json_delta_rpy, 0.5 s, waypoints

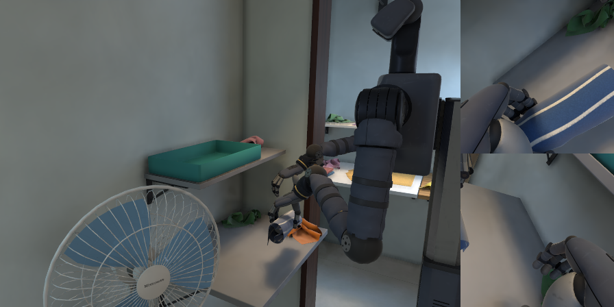R 473 -175 952, 13 12 -98, 71 68 18, 52, tips 14 14 124, 21 80 125, 4 80 125, -12 81 122, -28 83 109. L 374 48 925, 0 -1 -100, -100 -1 0, 51, tips 15 -15 125, 21 -82 126, 4 -80 125, -12 -78 121, -28 -76 109. Base. Camera -50 1109 1419, 52 -83 -21, -85 -53 0

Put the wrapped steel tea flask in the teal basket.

{"right": {"position": {"x": -0.1, "y": 0.0, "z": 0.1}, "rotation": {"roll": 0.0, "pitch": -0.2, "yaw": 0.0}, "thumb": {"thumb_x": 0.1, "thumb_y": 0.2, "thumb_z": 0.0}, "index": {"index_x": 0.0, "index_y": -0.3, "index_z": 0.0}, "middle": {"middle_x": 0.0, "middle_y": 0.1, "middle_z": 0.0}, "ring": {"ring_x": 0.0, "ring_y": 0.2, "ring_z": 0.0}, "little": {"little_x": 0.1, "little_y": -0.3, "little_z": 0.0}}, "left": {"position": {"x": 25.9, "y": 12.4, "z": 40.0}, "rotation": {"roll": 0.2, "pitch": -5.6, "yaw": -0.7}, "grip": 0.37, "thumb": {"thumb_x": 1.8, "thumb_y": -30.4, "thumb_z": -7.2}, "index": {"index_x": 0.2, "index_y": 18.5, "index_z": -2.9}, "middle": {"middle_x": 0.2, "middle_y": 7.5, "middle_z": -1.9}, "ring": {"ring_x": -0.7, "ring_y": 1.6, "ring_z": 0.4}, "little": {"little_x": 0.1, "little_y": -0.3, "little_z": 0.1}}, "base": {"forward": 1.0, "left": 0.0, "turn_left": 0.0}}
